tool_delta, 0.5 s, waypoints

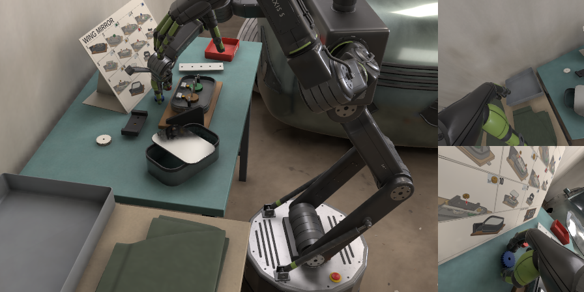R -214 956 1453, 1 100 1, -14 -1 99, 42, tips 15 18 124, 24 75 125, 7 75 125, -10 40 65, -21 39 59. L -52 438 842, 0 100 0, 100 0 8, 96, tips 15 12 123, 21 -106 124, 4 -106 125, -13 -107 122, -28 -104 102. Base. Camera 1791, 1 63 77, 100 -1 0

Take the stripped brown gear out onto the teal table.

R500500458500500500503t500498500i500502500m500501500r500500501l500500500 B500500500
